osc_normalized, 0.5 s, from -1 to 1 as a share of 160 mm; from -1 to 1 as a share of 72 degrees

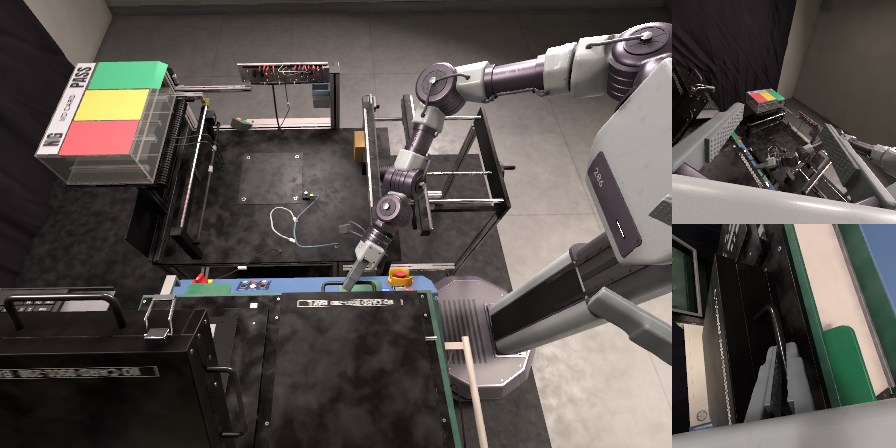R 585 45 396, 54 69 -48, 1 -57 -82, 9. L 361 210 996, 69 -71 -17, -72 -70 -1, 104. Camera 604 317 1264, 0 -46 -89, -100 2 -1

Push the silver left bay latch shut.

[-0.056, -0.084, 0.069, 0.002, 0.002, -0.001, 0.58, 0.002, 0.005, -0.001, 0.000, 0.000, 0.000, -1.00]
